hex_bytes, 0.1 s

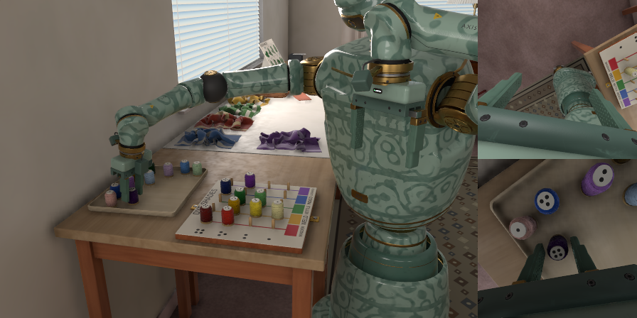R -311 492 1078, -13 99 7, 51 0 86, 42. L 240 248 696, 0 100 0, -51 0 86, 110. Base. Camera 524, -1 35 94, 100 3 0

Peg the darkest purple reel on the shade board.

803803805800800800C4B800800800800800800000800800800
